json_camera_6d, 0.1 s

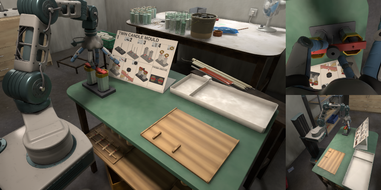R -261 -171 1049, -1 83 55, 8 -55 83, 42, tips 0 -30 157, 124 0 138, 0 31 158, -124 0 138. Base. Camera 602, 0 -83 -55
{"arm": {"position": [-0.261, -0.171, 1.049], "rotation": [-0.996, -0.054, 0.066, 0.085, -0.551, 0.830], "gripper": 0.042, "thumb": [0.000, -0.030, 0.157], "index": [0.124, 0.000, 0.138], "middle": [0.000, 0.031, 0.158], "ring": [-0.124, 0.000, 0.138]}, "base": [0.000, 0.000, 0.000]}

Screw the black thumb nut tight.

{"arm": {"position": [-0.262, -0.172, 1.049], "rotation": [-0.920, 0.211, -0.331, -0.393, -0.511, 0.764], "gripper": 0.042, "thumb": [0.000, -0.031, 0.157], "index": [0.124, 0.000, 0.138], "middle": [0.000, 0.031, 0.157], "ring": [-0.123, 0.000, 0.139]}, "base": [0.000, 0.000, 0.000]}
